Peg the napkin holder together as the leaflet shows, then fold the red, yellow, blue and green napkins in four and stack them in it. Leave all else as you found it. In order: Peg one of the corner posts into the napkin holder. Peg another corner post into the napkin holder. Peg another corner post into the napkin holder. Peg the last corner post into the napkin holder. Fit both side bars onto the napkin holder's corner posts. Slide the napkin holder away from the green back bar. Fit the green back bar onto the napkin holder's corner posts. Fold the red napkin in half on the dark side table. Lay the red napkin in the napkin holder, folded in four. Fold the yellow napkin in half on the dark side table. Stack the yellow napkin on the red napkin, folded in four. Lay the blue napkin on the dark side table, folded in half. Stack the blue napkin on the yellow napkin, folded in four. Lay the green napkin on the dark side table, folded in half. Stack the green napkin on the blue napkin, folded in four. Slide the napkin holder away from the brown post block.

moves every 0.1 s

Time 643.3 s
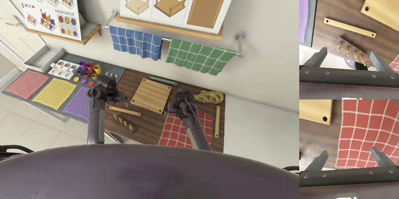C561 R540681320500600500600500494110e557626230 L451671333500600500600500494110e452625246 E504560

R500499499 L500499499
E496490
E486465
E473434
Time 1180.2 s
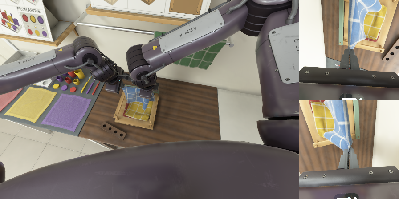C561 R501631333508593536520463591002e558528313 L465631341509593536480537409002e395559281 E492560

hold
hold
hold
hold
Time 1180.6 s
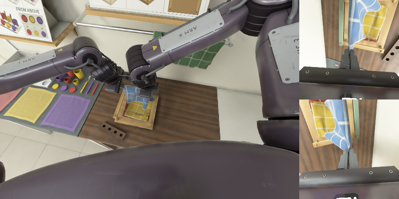C561 R501631333508593536520463591002e557528313 L465631341508593536480537409002e395559281 E492560

hold
hold
hold
R500502502500497499500 L500501502
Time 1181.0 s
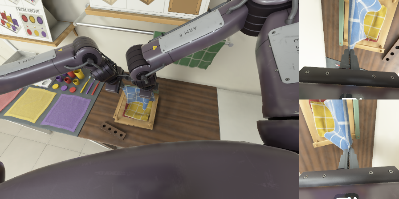C561 R501632333508593536520463591002e557528313 L465631341508593536480537409002e395559281 E492560

R498504507501495498500 L498504506501500500500
R497507511501492497500 L497506510502499500500
R496509514501490496500 L495508514
R495510514501489495500 L495508515502499500500
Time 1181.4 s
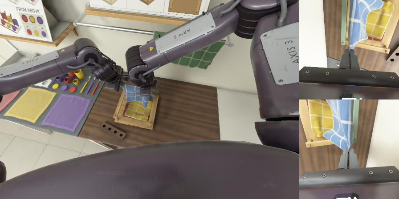C561 R499635339508592538506461592002e555530313 L463635346508592538481539410002e395560281 E492560

R495510514501489495500 L495508514
R497511513501489496500 L497509513502500500500
R499512512501490496500 L499511512502500499500
R501514512501490495500 L501512511502500499500
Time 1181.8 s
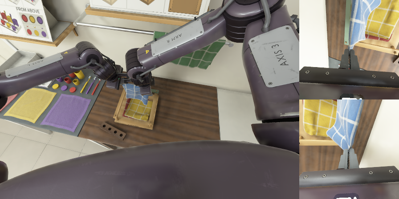C561 R497640344508591540490460591002e551533314 L462639352508591540481541411002e396563282 E492560

R502515511501490495500 L502512511502500500500
R502515511501491496500 L502512511502499500500
R502514510501491496500 L502512510502499500500
R501510507500493497500e499512502 L501509507
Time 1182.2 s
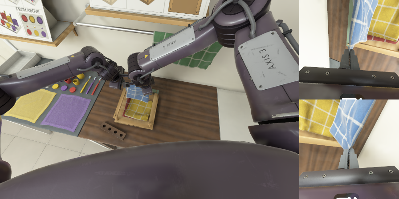C561 R498647350509590543473461588002e548536314 L462645357508590542482543412002e398565283 E492560

R501506504500495498500e502511502 L501505504
R502503501e501506501 L501502501501500500500
Re500504501
hold
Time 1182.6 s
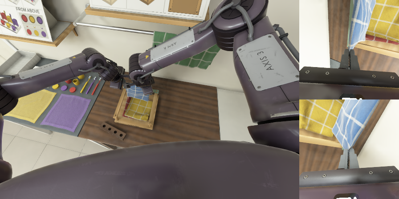C561 R498649351509590543470461587003e549539315 L462647358509590543482544412002e399566283 E492560

hold
hold
hold
hold
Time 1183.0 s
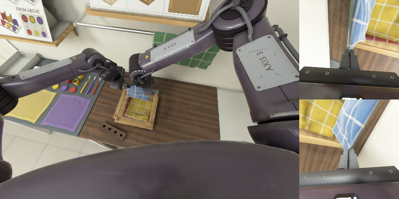C561 R498649351509590543470461587003e549539315 L462647358509590543482544412002e399566283 E492560

L500499500
hold
R501499499
L501499499500500500500
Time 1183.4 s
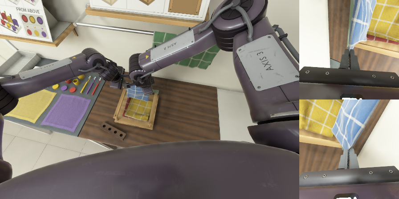C561 R498649351509590543470461587003e549539315 L462647359509590543482544412002e399566283 E492560

hold
hold
hold
hold
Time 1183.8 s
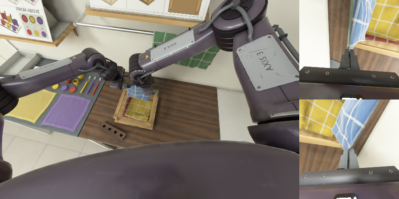C561 R498649351509590543470461587003e549539315 L462647359509590543482544412002e399566283 E492560

hold
hold
hold
hold
R502499502 L501499502
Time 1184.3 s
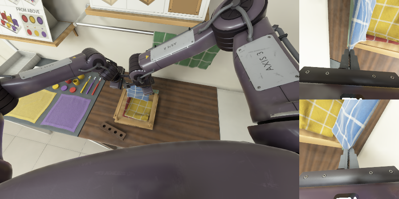C561 R498649351509590543470461587003e549539315 L462647359509590543482544412002e399566283 E492560

R503499506 L502499505
R504499510e505506501 L504499510
R505499512e508511502 L505500513
R506500512e506510502 L505502512
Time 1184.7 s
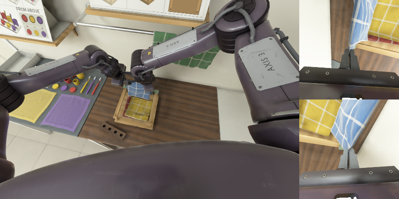C561 R499649356509590543470461587003e551541315 L464647364509590543482544412002e402566285 E492560

R505502510 L504504509
R503505505 L502507505501499501500
R502508501 L501509501
R500509496 L500509496500500501500
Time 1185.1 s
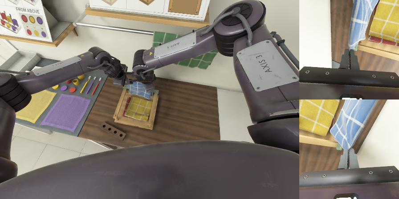C561 R500652358509590543470461587003e552544315 L464651366507590543482544412002e405568287 E492560

R499509493500499501500 L499508493
R499508491501499501500 L499508491
R500508490 L499509489501499500500
R499508488501500501500 L498509488501499501500
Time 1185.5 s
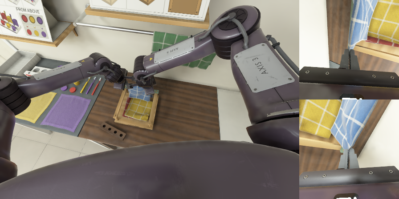C561 R499656355507590544470460587003e552546316 L464654363507590544482544412002e404570285 E492560

R498508487 L498508488501500501500
R498508487501499501500 L498508488
R498508487 L498509487501500500500
R498509487501500501500e500512501 L498509486502499501500
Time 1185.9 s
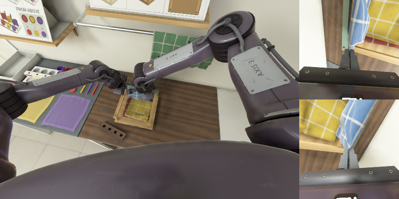C561 R498660350506589545470459586003e551549316 L463659357506589545482545413002e401572283 E492560

R498510486501501501500e502517500 L498509486e497502497
R499510486502502501500e500516500 L498510487
R499510486502502501500 L498511487501500501500
R498511486501501501500 L498511486502499501500
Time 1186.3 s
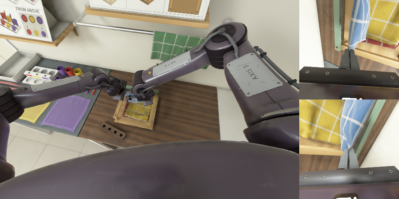C561 R497665344505588547473456586002e551555316 L461664351504588547482547413002e399573281 E492560

R498510487501501501500 L497511486502499501500
R498511486502502501500 L498511486
R498511486502502502500 L498511486502499501500
R499511487502502502500 L498511487
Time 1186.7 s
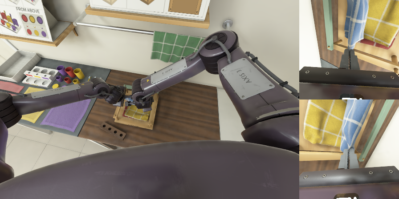C561 R496670339505587549476454585002e549559315 L460669346503587549483549414002e397575278 E492560

R499511487502503502500 L499511487502500500500
R499511487502504502500 L499511487502500500500
R498511488502504503500 L498512487
R498511488502503503500 L498511488502500500500
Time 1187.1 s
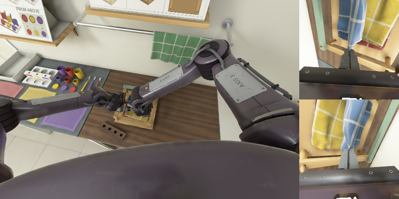C561 R495675333504586551483450585002e547565314 L459674341503586551483550415002e395578275 E492560

R499512487502503502500 L498512487502500500500
R499511487502504502500 L498512488502499500500e500503498
R498511487502504503500 L499511488502499500500
R499510489501503503500e494509496 L499510489502500500500
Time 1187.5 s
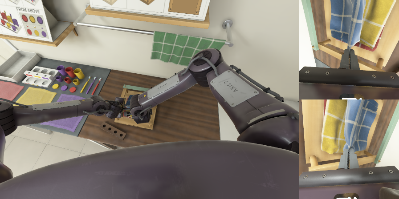C561 R494680328504585553489448584002e545571313 L458680336502585553483553417002e394579274 E492560

R499509490501503502500 L498510489
R499509490501504502500 L499509490
R499509490501504503500 L499509490501500500500
R499508491501503503500 L499508490
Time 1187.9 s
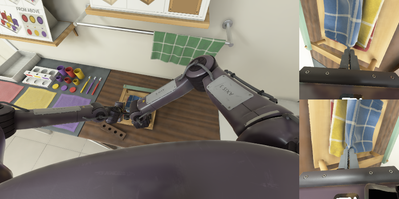C561 R493685324504584554496446584002e544575311 L457684332502584554483554417002e394580272 E492560

R500508491501503502500 L499509490
R500508491501503502500 L499509491
R499508491501504502500 L499509491501500500500
R500506493 L500506493
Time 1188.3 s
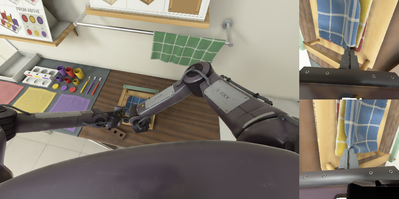C561 R492688321504584555502445584002e542580309 L456688328503584555483555418002e394582271 E492560

R500503495500501501500 L501503495
R500501497500501501500 L501501497
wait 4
R501499500
hold
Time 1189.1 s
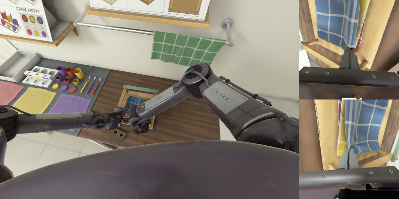C561 R492689321504584555503445584002e542581308 L457689327503583555483555418002e394582271 E492560

hold
hold
R501498499500500500521 L501498499500500500522
R501496499 L501497499
L501497499
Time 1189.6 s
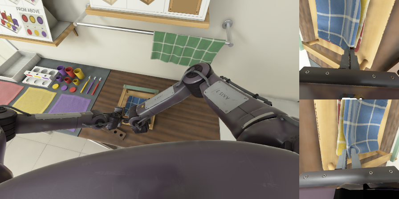C561 R492688321505584554503445584017e542581309 L457689327503584555483555418009e393582271 E492560

R501498499 L501497499
hold
L500499499
R500499495 L499499495
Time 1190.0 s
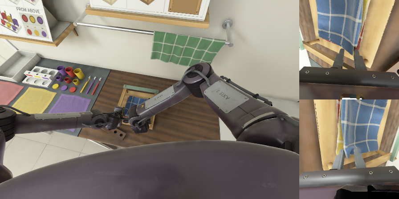C561 R492688320505584555503445584023e543581309 L456688327503583555483555418024e393582271 E492560

R499498490 L499498490
R498496486e495502498 L499496487
R498493486 L498493486
R499486488 L498487488
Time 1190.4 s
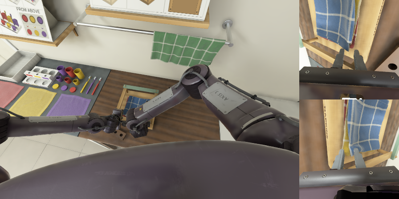C561 R491686316504584554503445584023e541582308 L456686322503583555483555418024e391581269 E492560

R500479490 L499480490e491489496
R501473495 L501472494e490486496
R501468498e502487506 L501468498e490486494
R500466500e496478508 L501466501
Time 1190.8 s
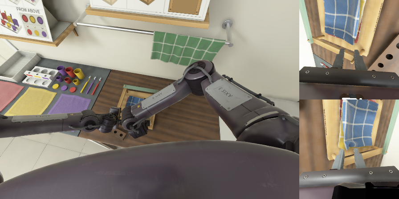C561 R491673313504584554503446584023e542579310 L455674320503583555483555418024e386575266 E492560

R501467501e490469509 L501467502
R501474501e488469507 L501474501
R501482501e492474506 L501482501
R502490501e495485502 L502490500
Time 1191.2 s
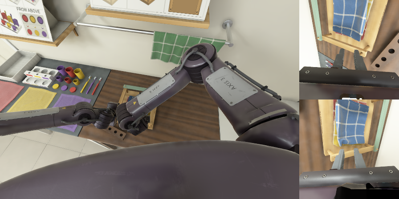C561 R491663314504584555503445584023e538566313 L455663321503583555483555418024e383571264 E492560

hold
L501499500
hold
B500500499
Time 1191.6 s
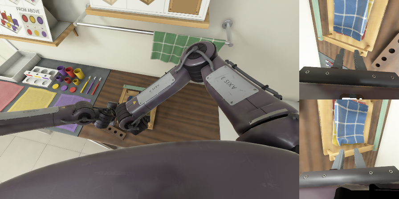C561 R491663314504584554503445584023e538565313 L455663321503584555483555418024e383571264 E492560

B499500491
B498499476
B496498459
B495497447
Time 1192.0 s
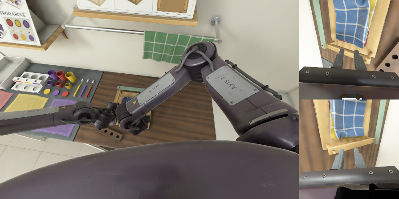C561 R492663314505584554503445584023e539565313 L456663321503583555483555418024e384571264 E492560

B494497438
B493497434
B493497435
B494497442
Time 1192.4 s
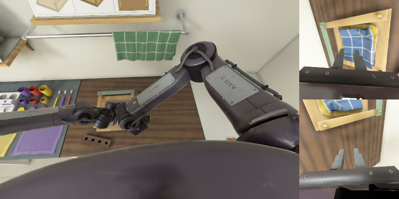C561 R491663314504584554503445584023e535565314 L455663321503583555483555418024e381571261 E492560

B496498453
B497499467
B499500483
hold
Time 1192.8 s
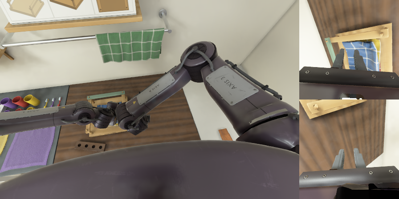C561 R491663314504584554503445584023e537565313 L455663321502584555483555418024e382571264 E492560

hold
hold
hold
hold
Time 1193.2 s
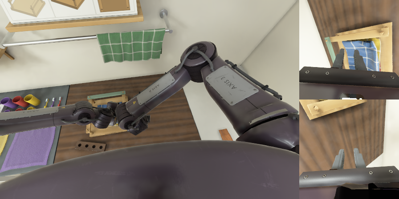C561 R491663314505584554503445584023e538565313 L455663321503583555483555418024e383571264 E492560

hold
R501499499 L501499499
Re502502501 Le499504500
Re502505502 Le498508499
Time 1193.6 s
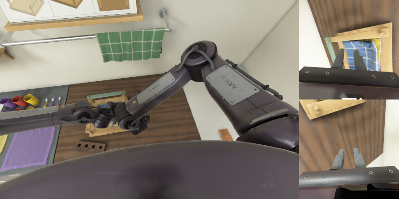C561 R491662314504584554503445584023e538564313 L455662321503583555483555418024e383570264 E492560

R501498499e502506502 L501498499e498510499
Re500502502 Le498511500
Re497497502 Le498513500
Re496496501 Le499514500
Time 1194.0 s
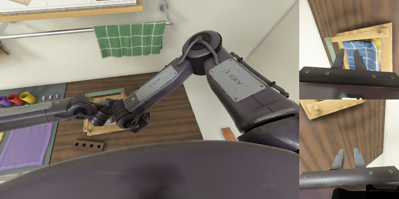C561 R491654314504584554503445584023e537557314 L455654321503583555483555418024e382567263 E492560

Re496496501 Le499513501
Re497496500 Le500513502
R501500499e498497500 L501500499e500513503
Re499499499 Le500512503
